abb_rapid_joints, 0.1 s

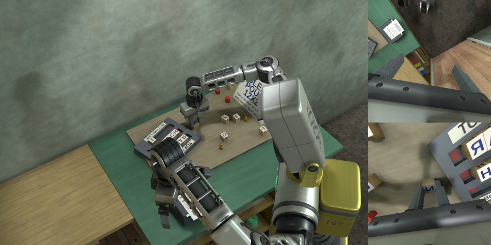R joints 96 66 -110 85 -86 75 -112, 461 -419 41, 0 0 -100, 76 65 0, 25. L joints -21 144 55 81 139 -110 37, 372 233 448, 0 0 -100, 0 100 0, 110. Torso joints 381. Base. Camera 160 836 1453, 18 -65 -74, -97 -23 -4
T_ROB_R: MoveAbsJ [95.5,65.7,-110.0,84.6,-86.5,75.4,-112.5], vmax, fine, tool0;
T_ROB_R: g_MoveTo 24.9;
T_ROB_L: MoveAbsJ [-21.4,144.2,54.8,81.5,139.3,-110.1,37.2], vmax, fine, tool0;
T_ROB_L: g_MoveTo 110.0;
Set_torso [380.7];
Set_base [0.0,0.0,0.0];

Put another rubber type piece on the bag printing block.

T_ROB_R: MoveAbsJ [95.8,65.8,-109.8,84.8,-86.4,75.8,-112.5], vmax, fine, tool0;
T_ROB_R: g_MoveTo 0.0;
Set_base [-0.3,0.0,0.0];
